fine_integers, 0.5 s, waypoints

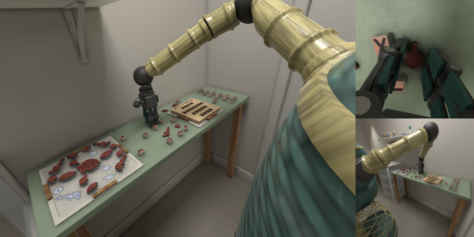R 785 -221 28, -1 0 -100, 99 -10 -1, 33. Base. Camera 158 164 453, 64 -58 -51, -70 -71 -8
78469,-22115,2833,-23315,-20984,65,3276,0,0,0

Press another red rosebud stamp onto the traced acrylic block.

78442,-22104,2021,-23321,-20990,59,3273,3,1,3
